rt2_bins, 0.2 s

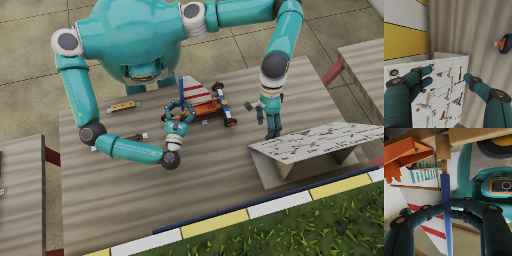R 335 113 950, -91 40 1, -40 -91 1, 7, tips 0 -14 130, 12 10 131, -12 10 131. L 541 362 1005, 43 0 -90, -90 2 -43, 59, tips 0 39 145, 12 -38 147, -12 -38 146. Base. Camera 767 41 1715, -38 10 -92, 26 97 0

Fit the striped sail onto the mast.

0 128 128 125 128 128 128 255 128 128 128 128 128 128 128 128 128 128 128 128 128 128 128 133 128 128 128 128 128 128 128 128 128 128 128 128
